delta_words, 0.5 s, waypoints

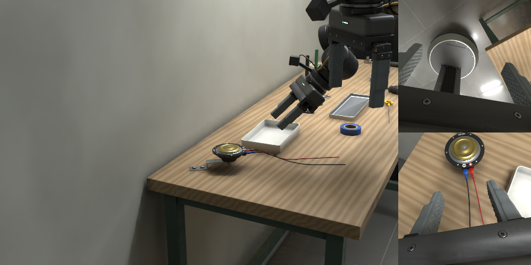R 193 446 1262, -71 70 1, -9 -10 99, 60. L 240 232 788, 0 100 0, -27 0 96, 110. Camera 580, -1 35 94, 100 3 0

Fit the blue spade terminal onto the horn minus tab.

done
